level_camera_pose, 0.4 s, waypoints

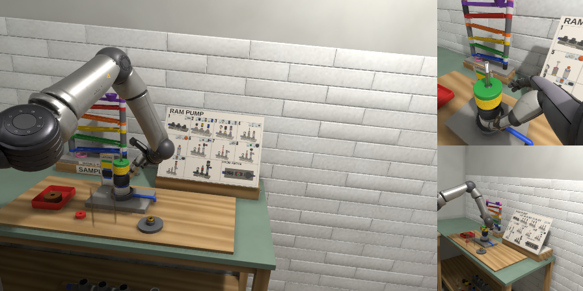R -271 455 940, -67 75 1, 1 -1 100, 74, tips 13 -4 105, 20 83 106, 6 83 106, -8 33 56. Base. Camera 611, 3 34 94, 100 -9 0
R432614485433575501501499600074t500500500i500500500m500500500r500500500 B500500500

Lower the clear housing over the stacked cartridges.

R437600470464591479449499586080t500494499i500505499m500506500
